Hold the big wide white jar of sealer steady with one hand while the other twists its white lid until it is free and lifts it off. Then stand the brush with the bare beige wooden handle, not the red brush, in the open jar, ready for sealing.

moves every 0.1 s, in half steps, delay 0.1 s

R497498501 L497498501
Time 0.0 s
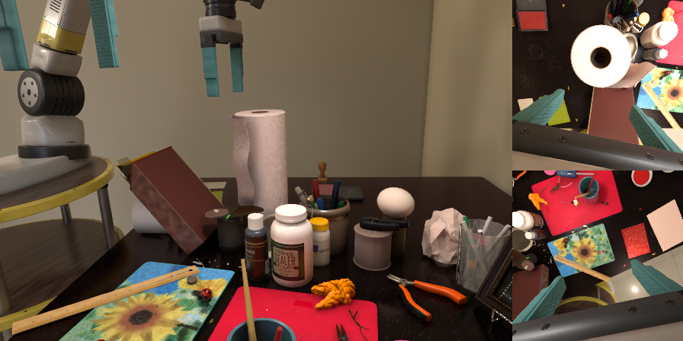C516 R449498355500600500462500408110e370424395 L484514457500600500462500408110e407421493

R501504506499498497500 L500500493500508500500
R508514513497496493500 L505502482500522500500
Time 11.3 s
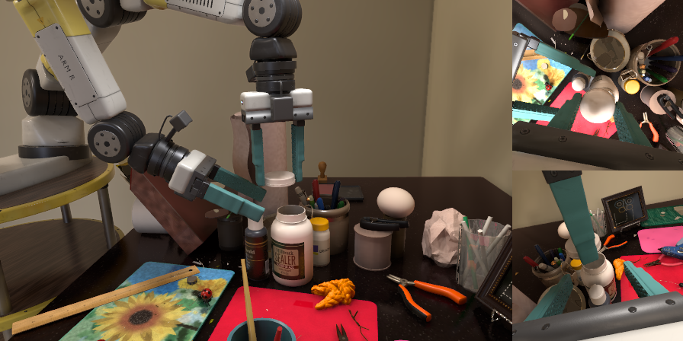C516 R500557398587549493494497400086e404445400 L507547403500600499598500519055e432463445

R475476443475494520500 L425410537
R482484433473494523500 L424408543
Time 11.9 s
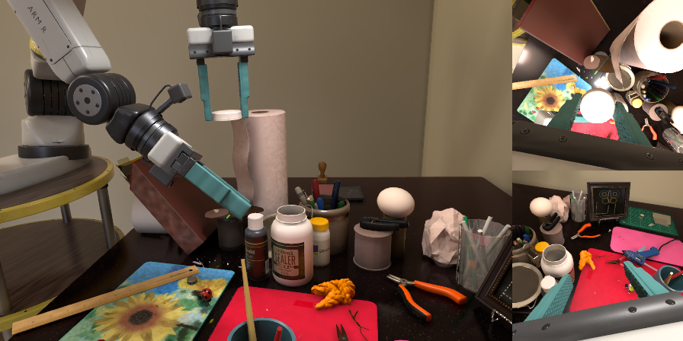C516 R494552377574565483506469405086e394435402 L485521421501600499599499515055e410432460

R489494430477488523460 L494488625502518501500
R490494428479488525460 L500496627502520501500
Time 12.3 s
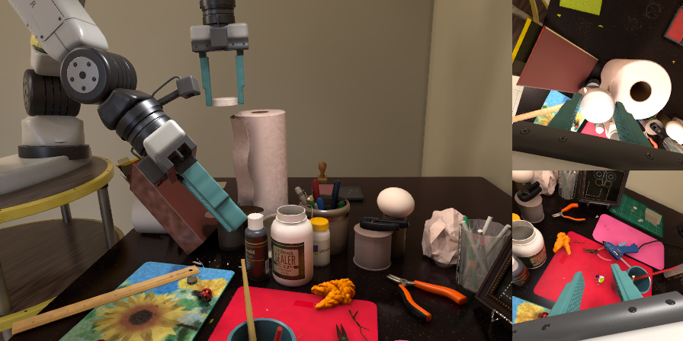C516 R492551361563574478522456413046e393435400 L484518448500600500600500501055e405423476

R489494437486486522500 L503498626500520500500
R491494448488490518500 L501498625500520500500
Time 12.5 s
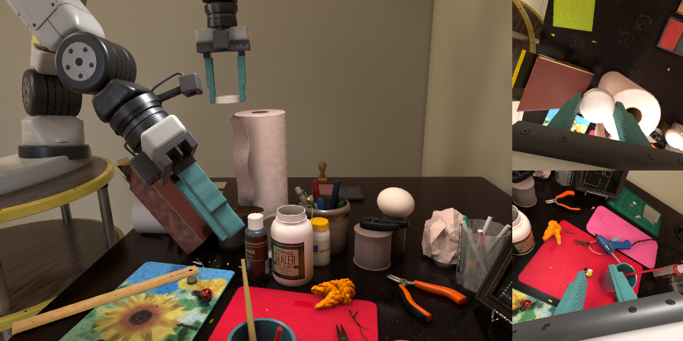C516 R491550354558578476531453417033e391436396 L485518462500600500600500493055e404421484

R492494461490492515500 L501500625500520500500
R494496472493494510500 L502510624502520501500
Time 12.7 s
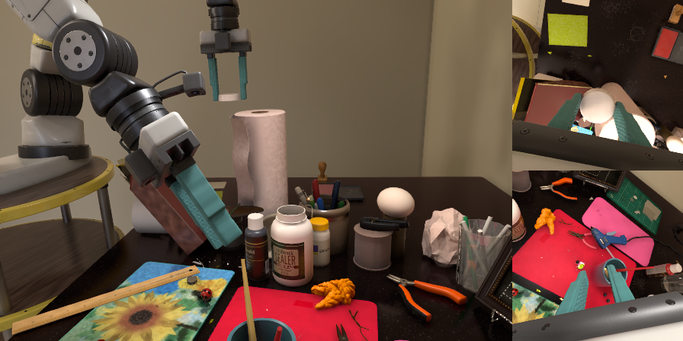C516 R490550348553581475537451421033e391437392 L485518476500600499599500485055e403420490

R497498483497496505500 L504526618503520499500
R497498493 L506558600501520498500
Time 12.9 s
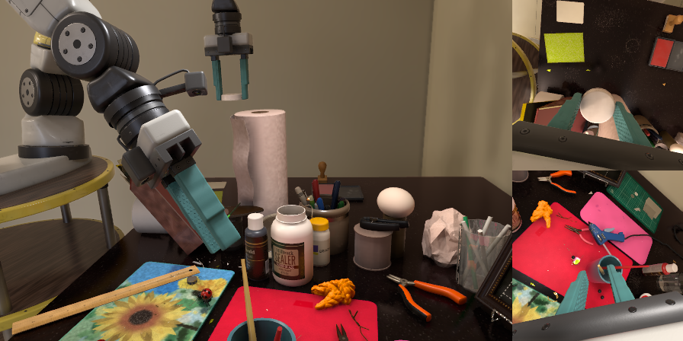C516 R489549345551582474540451423033e391438390 L485520489500600500597500477055e403419495

L508586575500518500500
L510608543500514500500
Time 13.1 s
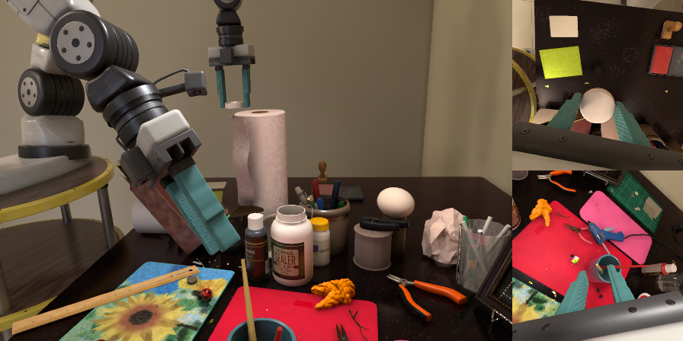C516 R489549345551582475541451423033e390438389 L486528500500600500595500470055e405420498

L511618517501510498500
L509622504501508498500
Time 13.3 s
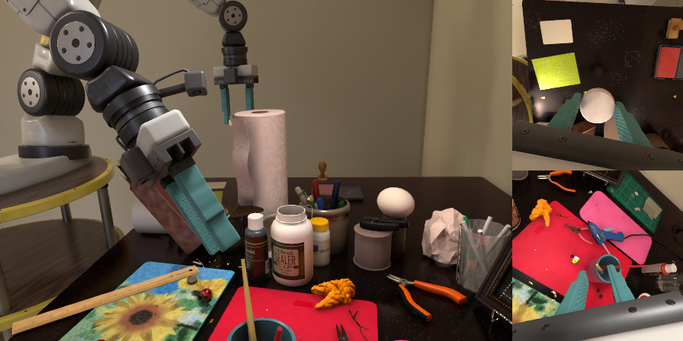C516 R489549345551582475541451423033e390438389 L488541503499600500594500466055e412424498

L507622500501508498500
L508622498501508498500
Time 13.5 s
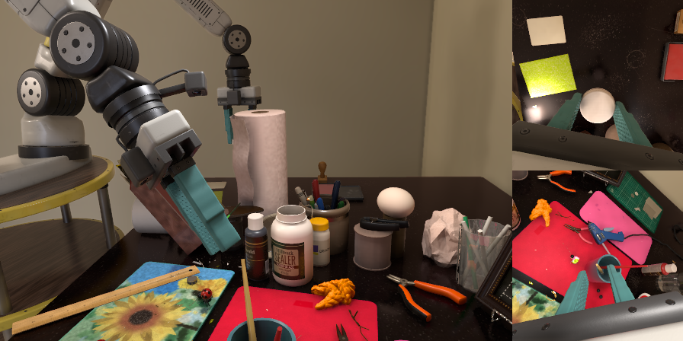C516 R489549345551582475541451423033e390438389 L489555503499600500593501463055e420428496

L508620496498508499500
L509614497498508499500
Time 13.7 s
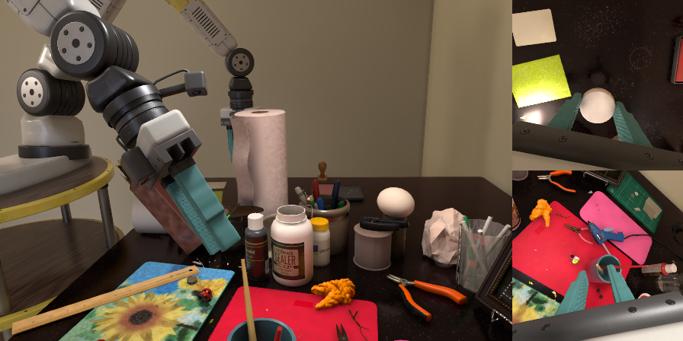C516 R489549345551582475541451423033e390438389 L490568503499600500592501460055e428435494

L508604498499508497500
L504582498
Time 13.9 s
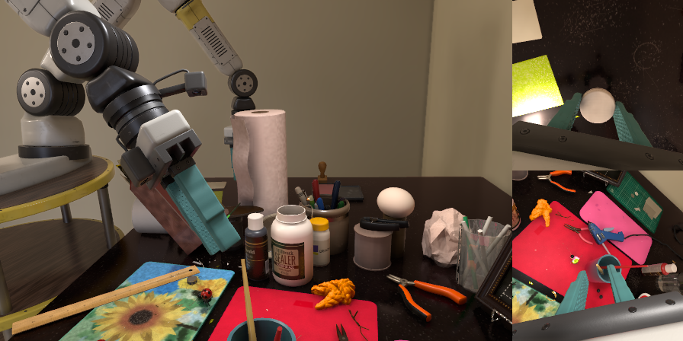C516 R489549345551582475541451423033e390438389 L491581503499600500590501457055e436442494

L501556498
L500534500500502500500
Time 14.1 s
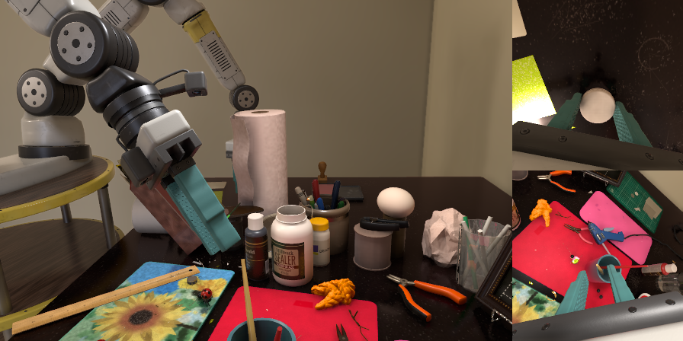C516 R489549345551582475541451423033e390438389 L492590503500600500590500456055e441448495

L500522500500502500522
L500510500
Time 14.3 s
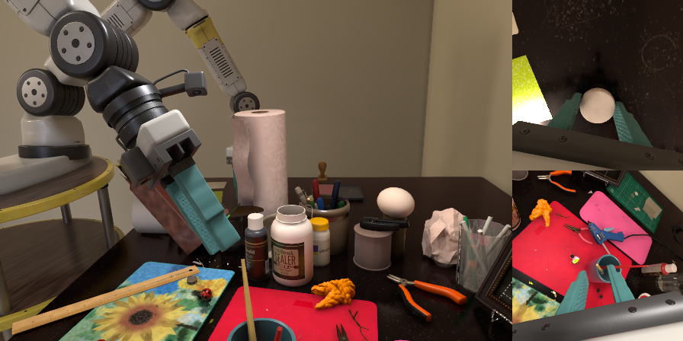C516 R489549345551582475541451423033e390438389 L492593503500600500589500455055e443451495

L497502501
L497500501
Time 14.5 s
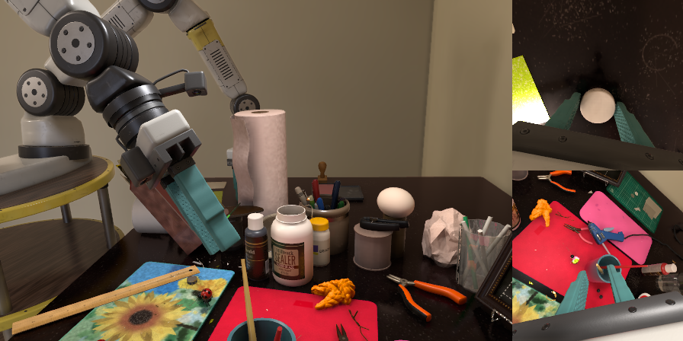C516 R489549345551582475541451423033e390438389 L492594503500600500589500455069e444452495

hold
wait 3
R507510497501502496500 L497488501
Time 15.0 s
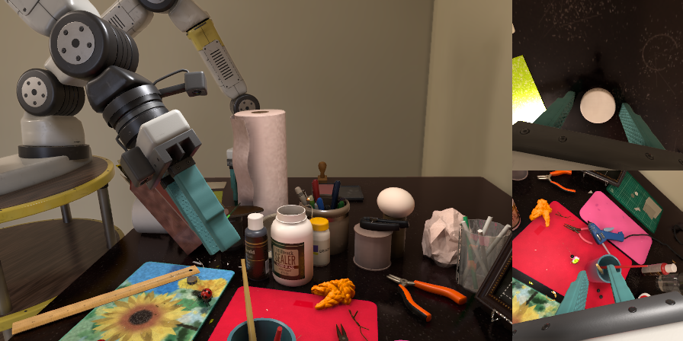C516 R489549345551582475541451423033e390438389 L492594503500600500589500455076e444452495

R514522493503506492500 L497470501
R522534488503510488500 L500442500
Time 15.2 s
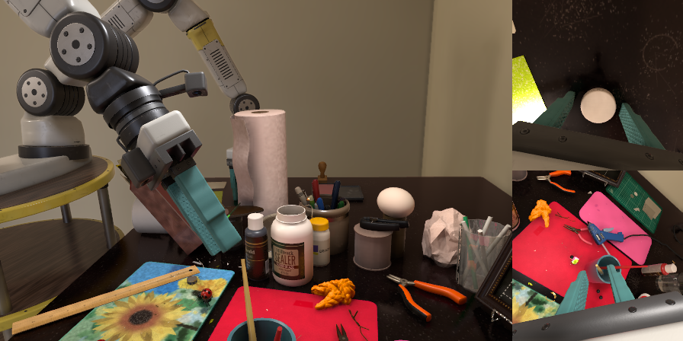C516 R490550345552582474539451422033e391439389 L492593503500600500589500455077e443451495

R526538486503510485500 L500420500
R520534487502508487500 L497412501
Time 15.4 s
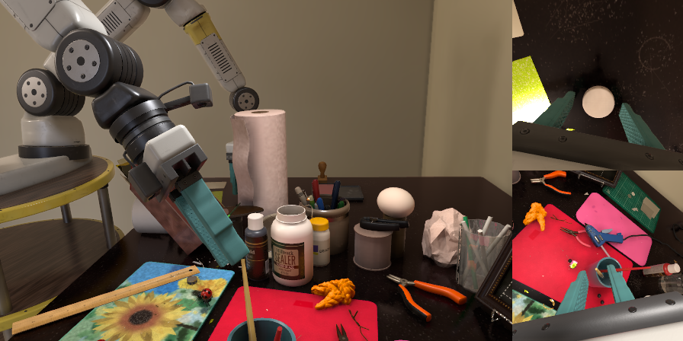C516 R493554343554580474535450420033e394442389 L492587503500600500589500455077e441447495

R514522490502508489466 L497414501
R508510496 L498436499
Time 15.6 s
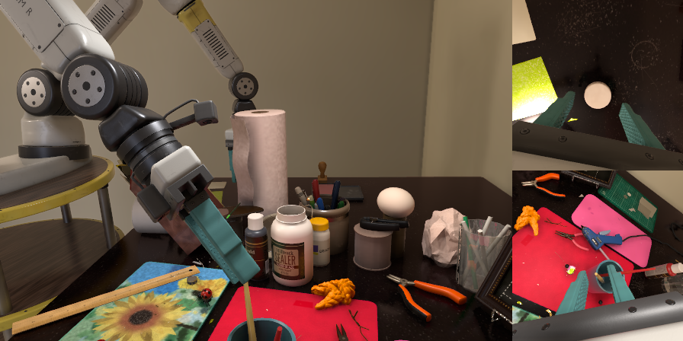C516 R495558342557577472529449419033e398445389 L492578503500600500589500455077e435442495

R501504498499502497500 L498462499
L497482501
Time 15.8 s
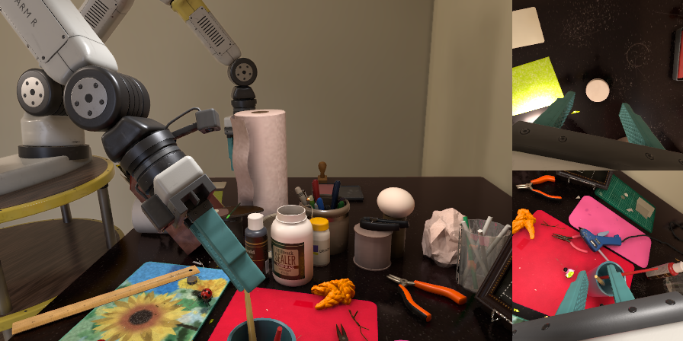C516 R497560341558576472527449418033e400446389 L492570503500600500589500455077e431438495

hold
hold
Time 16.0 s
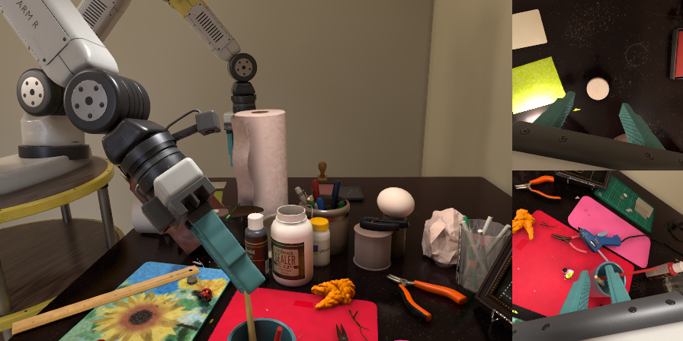C516 R497560341559576471526449418016e400446390 L492568503500600500589500455077e430437495

hold
hold
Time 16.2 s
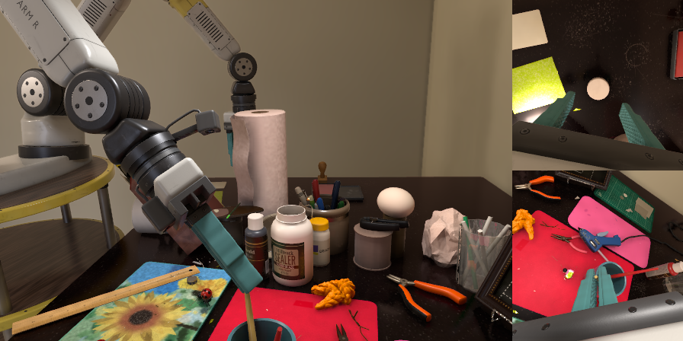C516 R497560341559576472526449418006e400446390 L492568503500600500589500455077e430437495

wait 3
L500498500
L501498498
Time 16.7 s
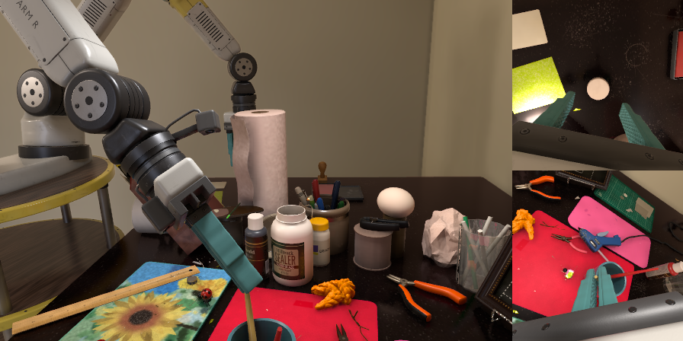C516 R497560341559576472526449418006e400446390 L492568503500600500589500455077e430437495

L498498499
hold
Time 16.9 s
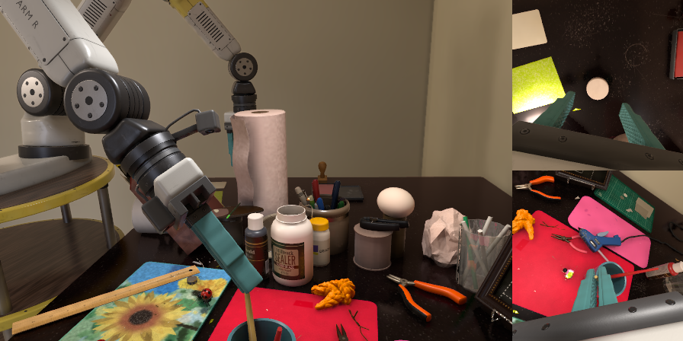C516 R497560341559576472526449418006e400446389 L492568502500600500589500455077e430437494

hold
R497488505
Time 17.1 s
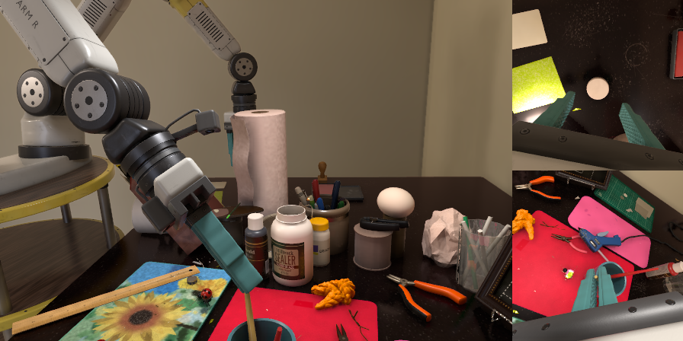C516 R497560341559576472526449418006e400446389 L492568502500600500589500455077e430437494

R496476514
R492456526
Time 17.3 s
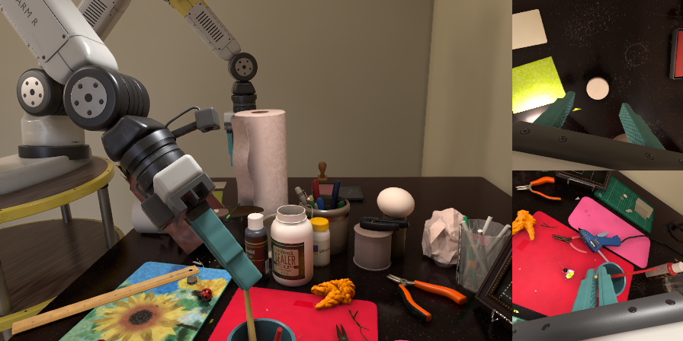C516 R496559342559576472526449418006e399446390 L492568502500600500589500455077e430437494

R489438536
R487424542
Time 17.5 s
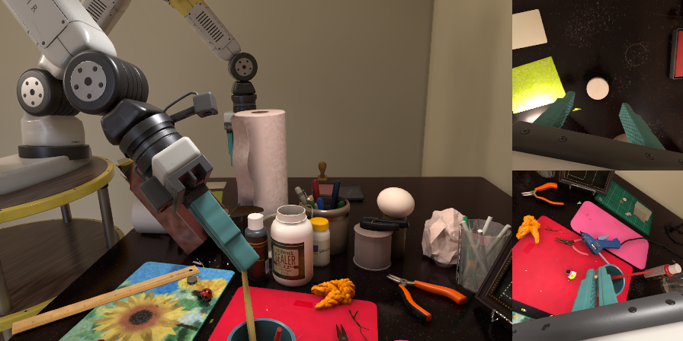C516 R496553345559576471526449418006e398443393 L492568502500600500589500455077e430437494

R486418546
R485416548
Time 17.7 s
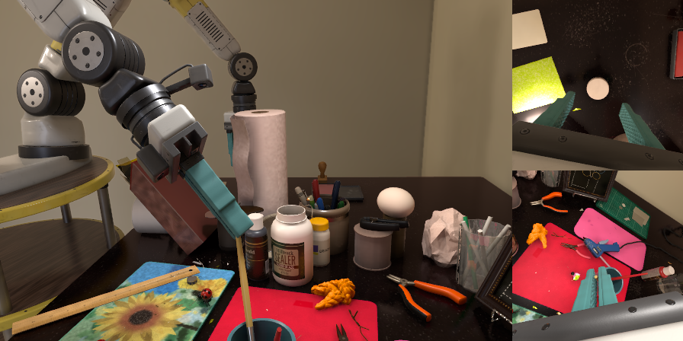C516 R494544350559576471526449418006e394437397 L492568503500600500589500455077e430437494

R488420552503500499500
R500430562511504498500
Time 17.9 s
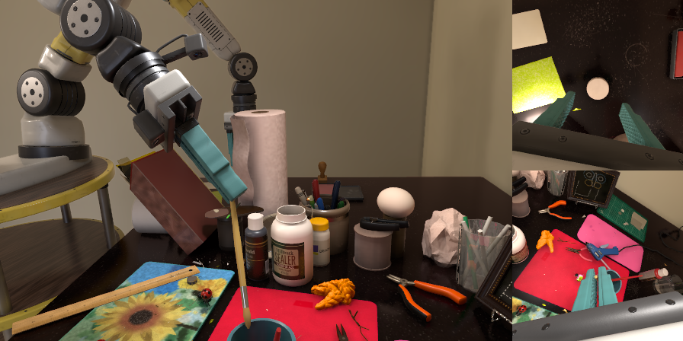C516 R493535356559576472526449418006e389432402 L492568503500600500589500455077e430437494

R513444575520506494500
R525460586530510491500
